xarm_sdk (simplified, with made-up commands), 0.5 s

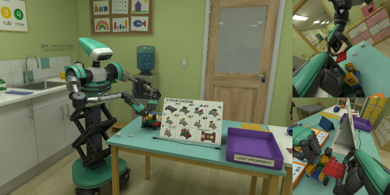R 513 83 117, -9 38 -92, 97 25 1, 27, tips 17 19 107, 17 76 108, 6 45 63, -11 43 56, -22 41 51. L 487 180 106, 9 -41 -91, -40 82 -41, 0, tips 21 -44 80, 17 -47 124, 6 -44 75, -10 -40 66, -22 -38 60. Base. Camera 1620 -1143 655, -64 73 -23, 75 66 1
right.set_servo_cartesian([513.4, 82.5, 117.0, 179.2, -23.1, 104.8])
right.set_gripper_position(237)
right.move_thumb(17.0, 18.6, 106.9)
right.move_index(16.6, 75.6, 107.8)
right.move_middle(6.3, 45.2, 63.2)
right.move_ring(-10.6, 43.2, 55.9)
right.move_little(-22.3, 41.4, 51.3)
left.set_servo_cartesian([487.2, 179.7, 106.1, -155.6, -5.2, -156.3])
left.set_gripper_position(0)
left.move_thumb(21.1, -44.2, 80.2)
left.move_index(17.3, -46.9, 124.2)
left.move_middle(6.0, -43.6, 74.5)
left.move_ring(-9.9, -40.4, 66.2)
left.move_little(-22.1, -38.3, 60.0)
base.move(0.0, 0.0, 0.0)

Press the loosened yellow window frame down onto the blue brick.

right.set_servo_cartesian([513.2, 82.3, 117.3, 179.2, -23.1, 104.8])
right.set_gripper_position(101)
right.move_thumb(16.7, 24.8, 105.7)
right.move_index(17.5, 68.4, 105.1)
right.move_middle(6.3, 45.2, 63.1)
right.move_ring(-10.8, 43.5, 55.5)
right.move_little(-21.7, 41.3, 52.2)
left.set_servo_cartesian([483.3, 179.0, 101.3, -155.6, -5.2, -156.3])
left.move_thumb(21.1, -44.3, 80.3)
left.move_index(17.1, -48.2, 124.3)
left.move_middle(5.8, -43.1, 74.5)
left.move_ring(-9.9, -40.3, 66.5)
left.move_little(-22.1, -38.3, 59.9)
